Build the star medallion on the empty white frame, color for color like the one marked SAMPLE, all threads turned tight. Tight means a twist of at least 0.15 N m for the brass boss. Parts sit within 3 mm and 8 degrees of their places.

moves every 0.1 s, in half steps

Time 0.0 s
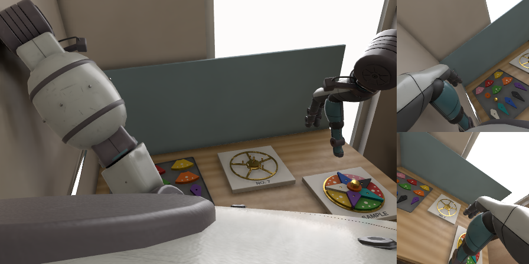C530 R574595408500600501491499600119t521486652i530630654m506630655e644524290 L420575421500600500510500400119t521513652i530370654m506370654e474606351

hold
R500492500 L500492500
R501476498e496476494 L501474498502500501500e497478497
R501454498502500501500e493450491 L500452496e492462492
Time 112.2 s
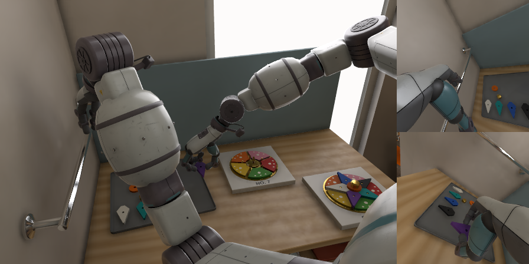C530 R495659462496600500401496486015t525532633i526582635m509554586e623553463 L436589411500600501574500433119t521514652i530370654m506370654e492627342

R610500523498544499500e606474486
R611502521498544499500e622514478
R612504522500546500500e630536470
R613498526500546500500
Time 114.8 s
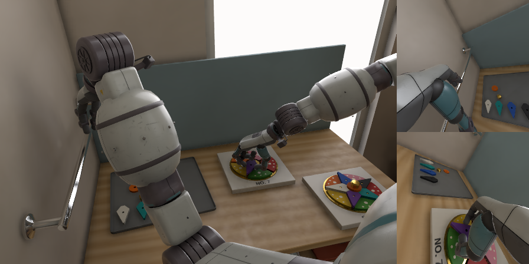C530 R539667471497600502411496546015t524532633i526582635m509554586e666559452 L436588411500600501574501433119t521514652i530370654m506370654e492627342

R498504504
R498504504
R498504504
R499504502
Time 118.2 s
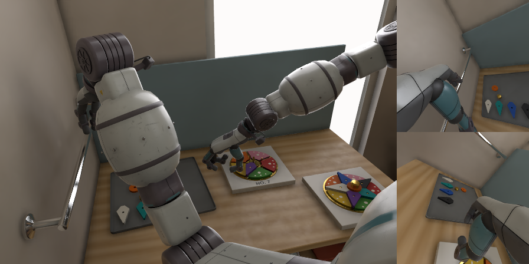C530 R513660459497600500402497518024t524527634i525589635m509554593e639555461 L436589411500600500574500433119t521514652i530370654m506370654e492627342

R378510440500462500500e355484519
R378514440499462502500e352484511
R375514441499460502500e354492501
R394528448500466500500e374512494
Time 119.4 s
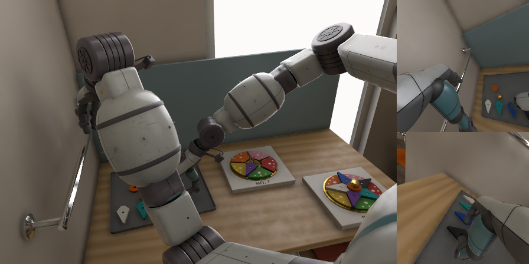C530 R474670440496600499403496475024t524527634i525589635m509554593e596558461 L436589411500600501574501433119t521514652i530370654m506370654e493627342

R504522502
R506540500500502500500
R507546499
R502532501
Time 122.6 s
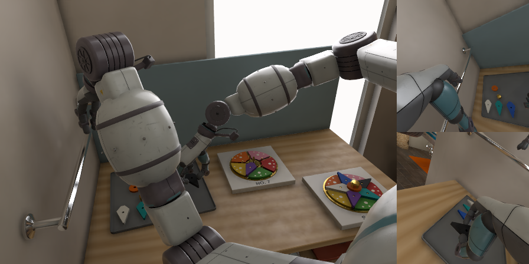C530 R487659447497600499413497450016t524532633i526582635m509554587e614565462 L436589411500600501574501433119t521514652i530370654m506370654e493627342

R594500559498438499500
R597500558498436499500
R600502557499434497500e516510498
R600502557499434497500e506500500
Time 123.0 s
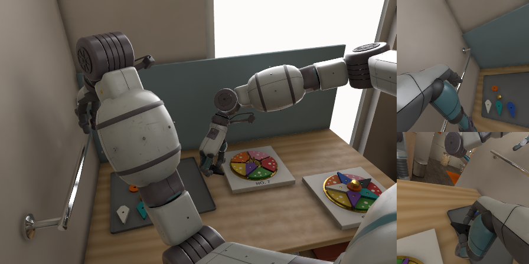C530 R506659459496600498443496418016t524532633i526582635m509554587e623571461 L436588411500600501574501433119t521514652i530370654m506370654e493627342

R599502559499436497500e500498500
R599502559499436497500e497498501
R599502559500434496500e495494502
R601502558500434496500e495494502
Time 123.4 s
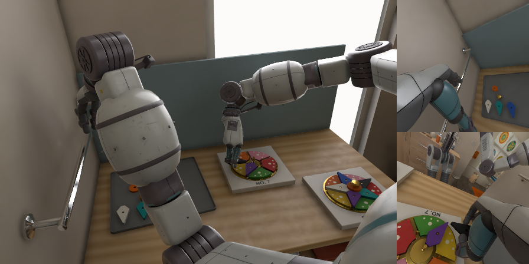C530 R526659471497600497485496401016t524532633i526582635m509554587e624570461 L436589411500600501574501433119t521514652i530370654m506370654e492627342

R599502559500436496500e497488501
R599500559502436496500e499478502
R598506557502436496500e501482503
R582514548502446496500e504492502
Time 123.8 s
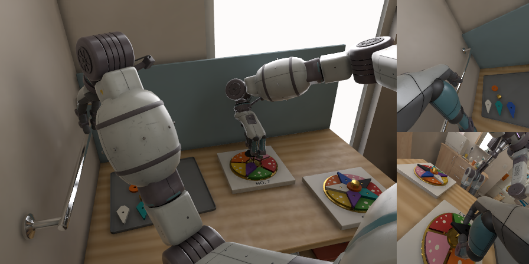C530 R544659481499600496524497403016t524532633i526582635m509554587e625567462 L436588411500600501574501433119t521514652i530370654m506370654e493627342

R561522535500460496500
R535520519500478496500
R514510508
hold
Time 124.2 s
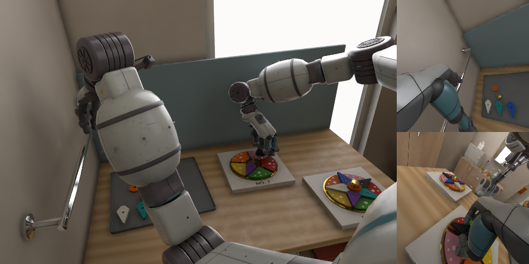C530 R555662487501600496546496411016t524532633i526582635m509554587e626568462 L436589411500600501574501433119t521514652i530370654m506370654e492627342

R500500500
hold
hold
R499514502502504501500
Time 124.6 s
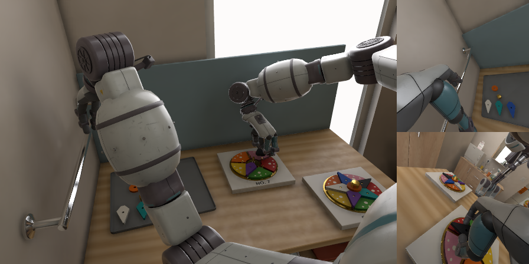C530 R555662487502600496546496411016t524532633i526582635m509554587e625568462 L436588411500600501574501433119t521514652i530370654m506370654e492627342

R497524503502508501500
R499524502
R499514502
R500506500
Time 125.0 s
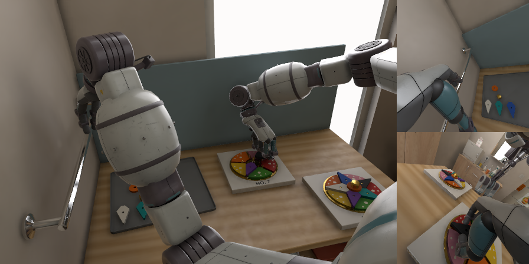C530 R554667488501600497543497410016t524532633i526582635m509554587e625570461 L436588411500600501574501433119t521514652i530370654m506370654e492627342

hold
hold
R500500500
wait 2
R498500499
R497502497
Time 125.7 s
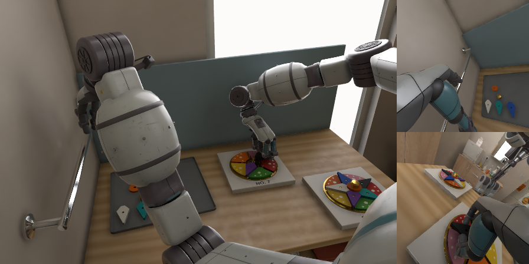C530 R554667488501600497543497410016t524532633i526582635m509554587e625570461 L436589411500600501574501433119t521514652i530370654m506370654e492627342

hold
R500504496
R499504497
R499504497
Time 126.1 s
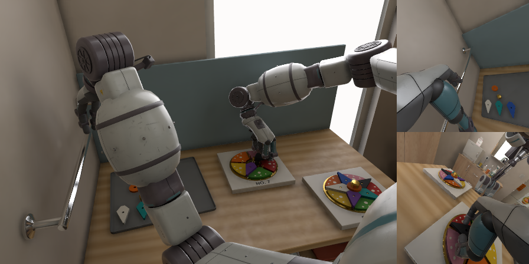C530 R554667487501600497543497410016t524532633i526582635m509554587e625570461 L436589411500600501574501433119t521514652i530370654m506370654e492627342

R499504497
hold
R500506500
R502508501
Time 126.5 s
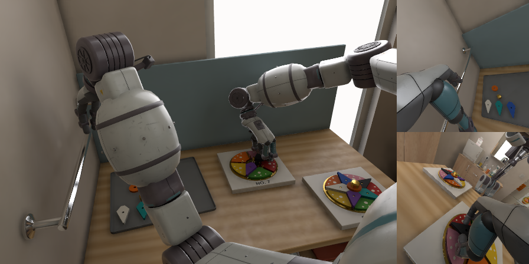C530 R554668487501600497543497410016t524532633i526582635m509554587e624570461 L436589411500600501574501433119t521514652i530370654m506370654e492627342

R502512501
R500512500
R499508502
R499504502
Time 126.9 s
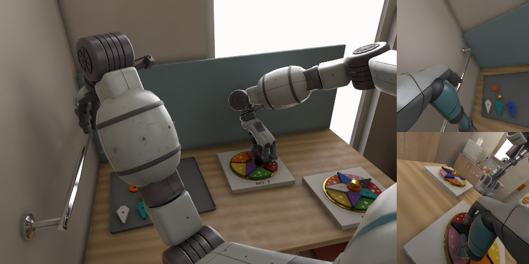C530 R554670487501600497543497410016t524532633i526582635m509554587e624572461 L436589411500600501574501433119t521514652i530370654m506370654e492627342

hold
hold
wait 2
Ri500500501
Rt500499500i500501500
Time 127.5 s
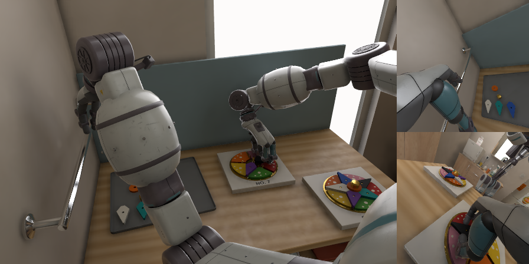C530 R554670487501600497543497410016t524532633i526582636m509554587e624572461 L436589411500600501574501433119t521514652i530370654m506370654e492627342

hold
Rt500498500i500502500
Rt500498500
Rt500494500i499506500
R500500500i499506500
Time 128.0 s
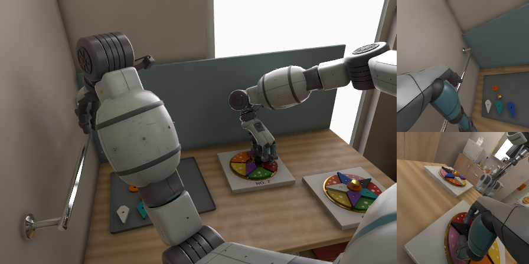C530 R554670487501600497543497410023t524527633i525586635m509554587e624572461 L436589411500600501574501433119t521514652i530370654m506370654e492627342

Ri499506500
hold
Ri500501500
Rt500501500i500498500
R500482500e502486501
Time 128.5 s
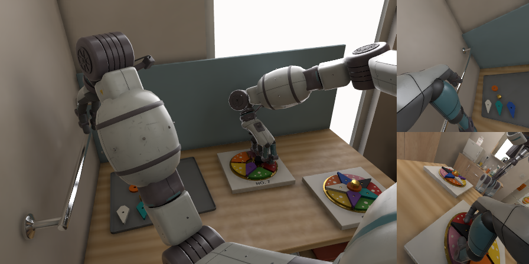C530 R554670487501600497543497410026t524525633i525589635m509554587e624572461 L436589411500600501574501433119t521514652i530370654m506370654e492627342

R500452500e512472503
R481432490500510500500t500501500i500501500m500500502e509470504
R448442469498526499500t500502500i500501500m500500504e497484503
R415466455498544499500m500500504e481498503
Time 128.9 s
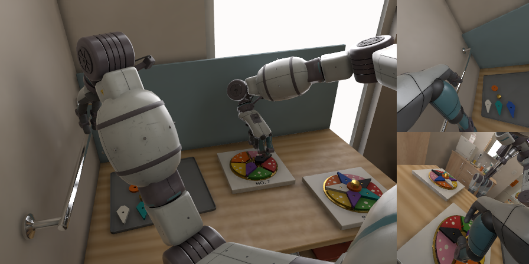C530 R548659483501600497532497405024t524527633i525589635m509554590e625567462 L436588411500600501574501433119t521514652i530370654m506370654e493627342

R393488446500554500500m500500503e473508502
R382504439500560500500m500500502e470514500
R381508439499562502500e472516499
R383510437499562502500e477514499
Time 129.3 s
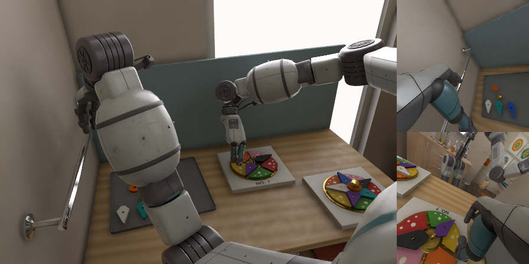C530 R527659473501600497496497400024t524527633i525589635m509554592e619569462 L436588411500600501574501433119t521514652i530370654m506370654e492627342

R384510436498562504500e479514498
R381508437500562504500e479512498
R381508439500562504500e477508497
R381512437501562503500e472508499
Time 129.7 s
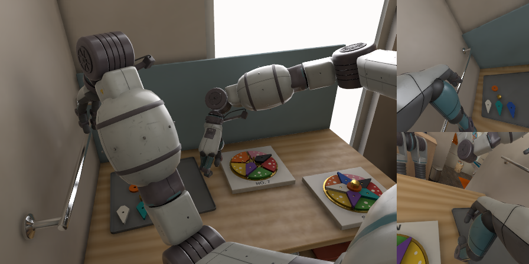C530 R503660460500600497455497411024t524528633i525589635m509554592e613571461 L436588411500600501574501433119t521514652i530370654m506370654e493627342

R382512435501562503500e468504499
R381508437500562504500e459494500
R383506437500562504500e449482498
R391508441500560504500e438474498
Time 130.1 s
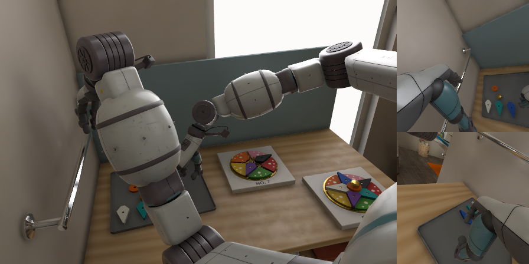C530 R477662446499600497418497443024t524528633i525589635m509554592e603569461 L436588411500600500574501433119t521514652i530370654m506370654e492627342

R400508444503554503500
R410512451503548503500
R428524461501538503500
R449542472501526503500e432480486
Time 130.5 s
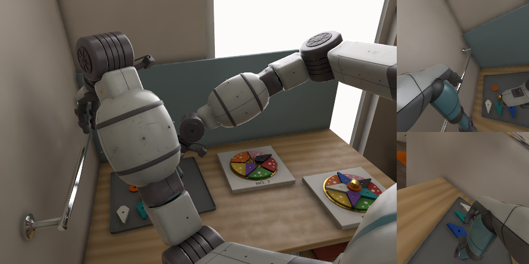C530 R461665438498600498405497468024t524528633i525589635m509554592e588562460 L436588411500600501574501433119t521514652i530370654m506370654e492627342

R472540484501514503500
R487520495501506503500
hold
hold
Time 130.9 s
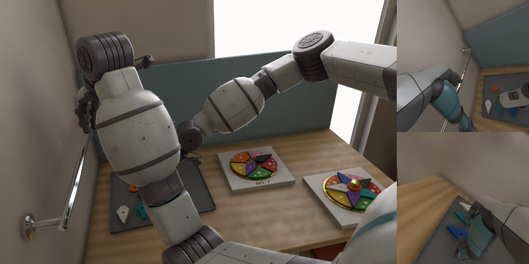C530 R457670436497600499403497474024t524528633i525589635m509554592e582561458 L436588411500600501574501433119t521514652i530370654m506370654e492627342

hold
hold
R500516500
R502530501500502500500
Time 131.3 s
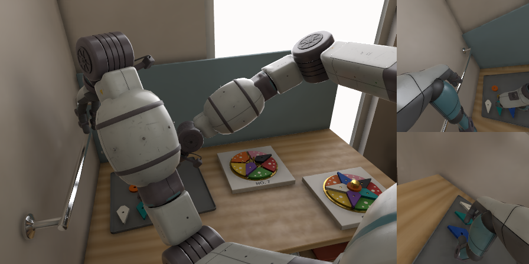C530 R457672435497600499403496474024t524528633i525589635m509554592e582562458 L436588411500600501574501433119t521514652i530370654m506370654e492627342

R502534501
R499522502
R500514500
hold
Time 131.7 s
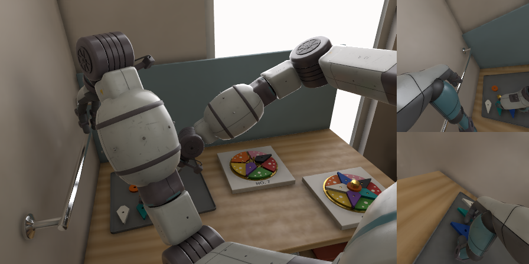C530 R458676436497600499403496475024t524528633i525589635m509554592e581565457 L436588411500600501574501433119t521514652i530370654m506370654e492627342

R502504501
R506500502
R512500503
R516500504
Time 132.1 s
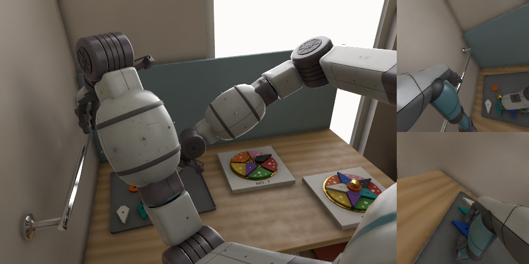C530 R459676436497600499403496475024t524528633i525589635m509554592e582565458 L436589411500600501574501433119t521514652i530370654m506370654e492627342

R512500503e507492503
R506500500
hold
hold
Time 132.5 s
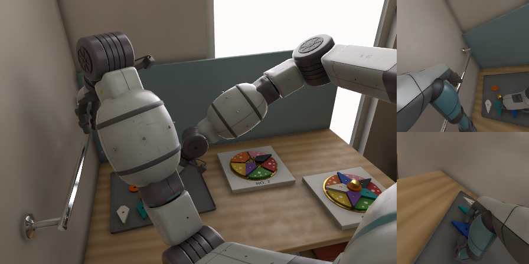C530 R460676436496600499403496475024t524528633i525589635m509554592e583564458 L436588411500600501574501433119t521514652i530370654m506370654e492627342

hold
hold
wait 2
R493500501500498500500
R487502501
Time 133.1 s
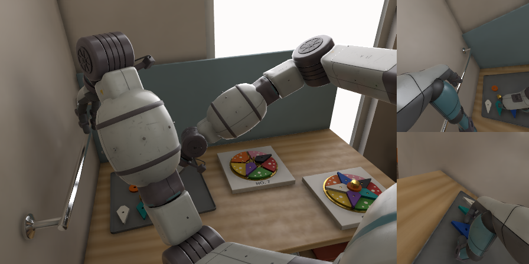C530 R460676437497600499403496474024t524528633i525589635m509554592e583565458 L436588411500600501574501433119t521514652i530370654m506370654e492627342

R487506499
R494510500
hold
hold
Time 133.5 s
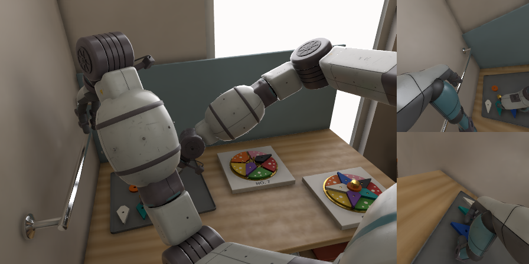C530 R458677436496600499403496474024t524528633i525589635m509554592e582566458 L436588411500600501574501433119t521514652i530370654m506370654e492627342

hold
hold
hold
hold
R500504500
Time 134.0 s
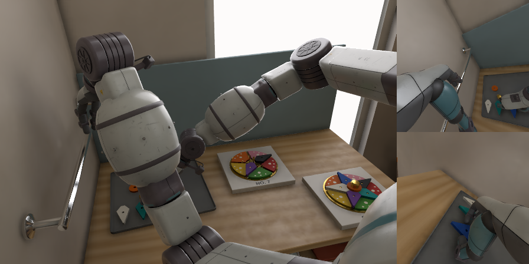C530 R458678436496600499403496474023t524528633i525589635m509554592e582566458 L436588411500600501574501433119t521514652i530370654m506370654e492627342

hold
hold
Rt500500501
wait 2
Rt500503500i500497500
Rt500505500i500495500
hold
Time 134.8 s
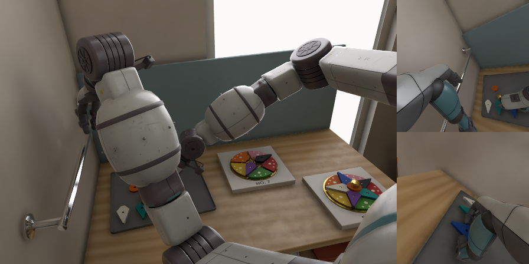C530 R459678436497600499403496474020t524530633i525586635m509554592e581566457 L436589411500600501574501433119t521514652i530370654m506370654e492627342

Ri500495500
R500504500i500495500
Rt500500501i500499500
Rt500499500m500500499
Rm500500497
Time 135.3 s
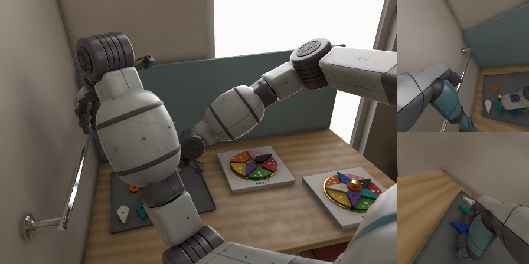C530 R458678436497600499403496474016t524532633i526583635m509554592e581566457 L436588411500600501574501433119t521514652i530370654m506370654e492627342

R500502500t500501500i500497500m500500496
R500498500m500500496
R502492501
R501488503
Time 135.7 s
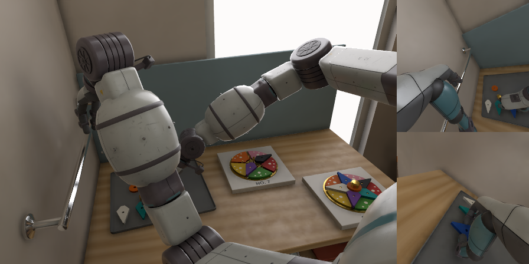C530 R459677436497600499403496474016t524532633i526582636m509554588e582566458 L436589411500600501574501433119t521514652i530370654m506370654e492627342

R499472502
R498450499e507466503
R507432503500508500500e517444507
R521424513500522500500e534434512
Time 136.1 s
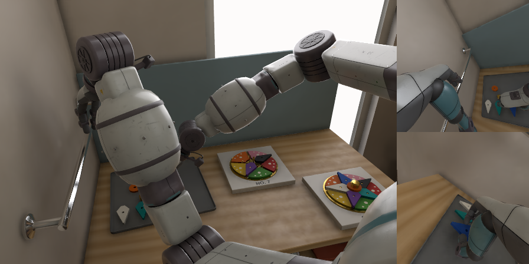C530 R459668437496600499403496476016t524532634i526582636m509554587e584559459 L436588411500600501574501433119t521514652i530370654m506370654e492627342

R534438521501534498500e547446513
R541464526501540498500e553476514
R540482528500544500500e558508512
R544498529498548499500e563534509
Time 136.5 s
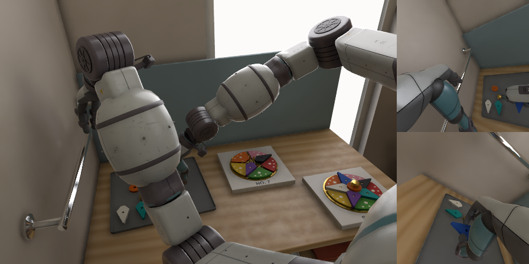C530 R466659442497600500400497503016t524532634i526582636m509554587e594554461 L436588411500600501574501433119t521514652i530370654m506370654e493627342

R551500534500558500500e569544507
R556498541502566501500e568542505
R563502542502570501500e558540503
R563500542500570500500e546532500
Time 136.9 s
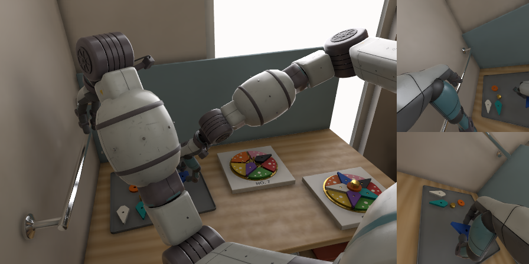C530 R478659450497600501411496545016t524532634i526582636m509554587e608562463 L436589411500600501574500433119t521514652i530370654m506370654e492627342

R563500542500570500500e533524499
R563502542501570498500e522518499
R565506541502570496500e512516498
R561502541502570496500e505512498
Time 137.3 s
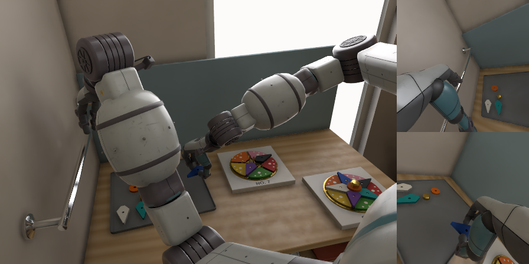C530 R491659459497600502443496582016t524532634i526582636m509554587e614566462 L436589411500600500574500433119t521514652i530370654m506370654e492628342

R563502542502570496500e501510498
R563504540502570496500e496512498
R563504540502570496500e494512500
R563504542501570498500e492512499
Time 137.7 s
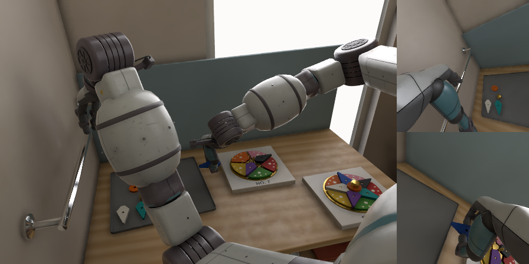C530 R503659467498600504488496599016t524532634i526582636m509554587e615568462 L436589411500600501574501433119t521514652i530370654m506370654e492627342

R563504542499570497500e492512499
R562502539500570496500e492512499
R562500539500570496500e491512496
R562502539500570496500e493514497
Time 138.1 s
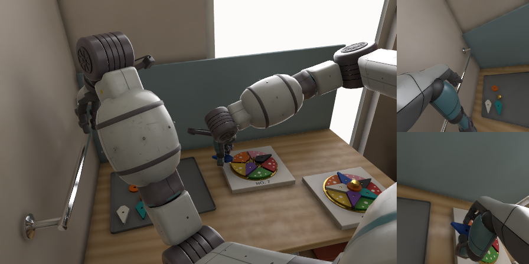C530 R516659476500600504537497593016t524532634i526582636m509554587e615571462 L436588411500600501574501433119t521514652i530370654m506370654e492627342

R561504541499572497500e494514498
R561506541499570497500e496516498
R561502541499570497500e499514497
R561502541497570497500e502512496
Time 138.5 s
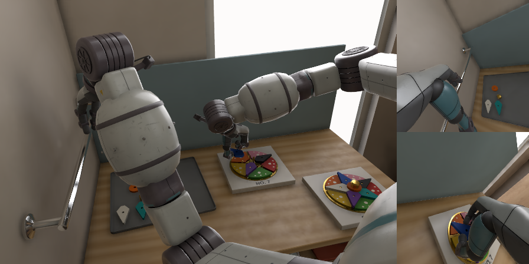C530 R528659485501600503577497564016t524532634i526582636m509554587e616573461 L436588411500600501574501433119t521514652i530370654m506370654e492627342

R561504541497570497500e502514496
R556510537499566497500e502516496
R544520529499552497500e501518498
R530528521500536500500e497516497
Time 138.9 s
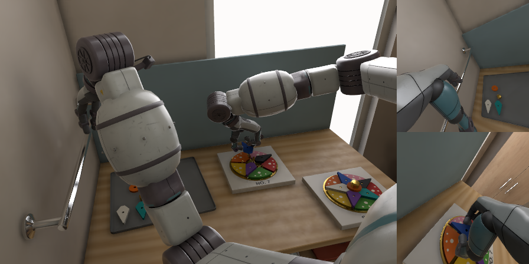C530 R540660492503600501597497524016t524532634i526582636m509554587e616576460 L436588411500600501574501433119t521514652i530370654m506370654e492627342

R515522511500518500500
hold
R501500498
R501504498499500497500
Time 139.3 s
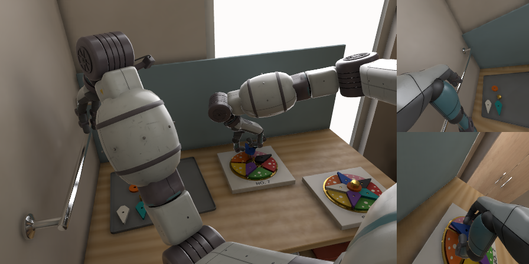C530 R542663494503600501599497516016t524532634i526582636m509554587e616578460 L436588411500600501574501433119t521514652i530370654m506370654e493627342

hold
R499500502500500500500
R501504498500502500500
R501512498500508500500
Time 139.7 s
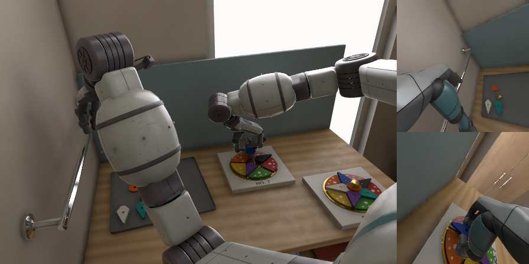C530 R542664494504600501599496516016t524532634i526582636m509554587e616578460 L436589411500600501574501433119t521514652i530370654m506370654e493627342

R501518498500512500500
R500518500
R499512502
hold
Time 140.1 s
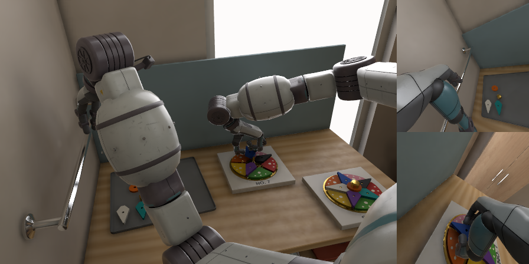C530 R542667494504600500599496510016t524532634i526582636m509554587e614580460 L436589411500600501574501433119t521514652i530370654m506370654e493627342

R500502500
hold
hold
hold
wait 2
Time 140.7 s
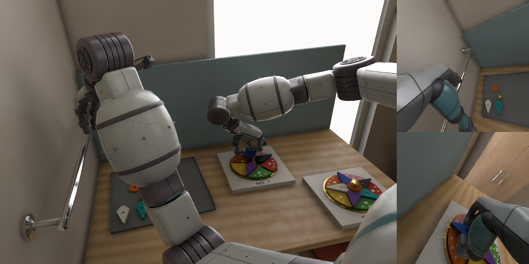C530 R542667494504600500599496511016t524532634i526582636m509554587e614580459 L436589411500600501574501433119t521514652i530370654m506370654e493627342

hold
R502498501
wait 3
R501502498
hold
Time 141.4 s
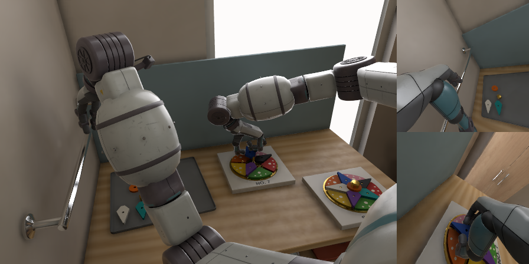C530 R542667494504600500599496511016t524532634i526582636m509554587e615580459 L436589411500600501574501433119t521514652i530370654m506370654e493627342

R502504496
R503504499
R503504499
R503504499
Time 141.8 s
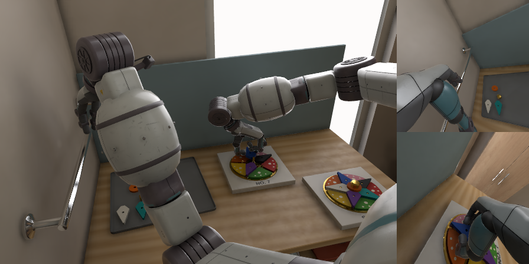C530 R543668493504600500599496511016t524532634i526582636m509554587e615580459 L436589411500600501574501433119t521514652i530370654m506370654e493627342

hold
R503504499
R500506500
R500508500500498500500
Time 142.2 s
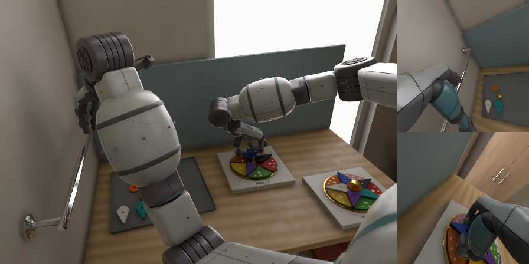C530 R543669493504600500599496511015t524532634i526582636m509554587e615581459 L436588411500600501574501433119t521514652i530370654m506370654e493627342

R498512499500492500500
R498514499500488500500
R500512500500490500500
hold
